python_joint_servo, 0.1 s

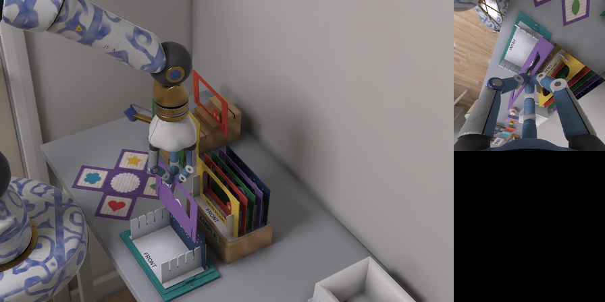R joints -7 4 -2 122 -1 54 -15, 406 24 983, 1 -2 -100, 94 35 0, 0, tips 0 -10 146, 6 4 146, -5 3 146. Torso joints 501. Base. Camera 267 -954 1888, 18 74 -65, 98 -21 4
arm.servo_j([-0.119, 0.070, -0.036, 2.124, -0.025, 0.936, -0.258])
arm.gripper.move(0.000)
arm.move_thumb(0.000, -0.010, 0.146)
arm.move_index(0.006, 0.004, 0.146)
arm.move_middle(-0.005, 0.003, 0.146)
torso.move(0.501)
base.move(0.000, 0.000, 0.000)

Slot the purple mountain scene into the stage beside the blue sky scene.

arm.servo_j([-0.120, 0.090, -0.035, 2.152, -0.030, 0.887, -0.252])
arm.move_thumb(0.000, 0.000, 0.141)
arm.move_index(-0.007, -0.004, 0.138)
arm.move_middle(0.009, -0.005, 0.137)
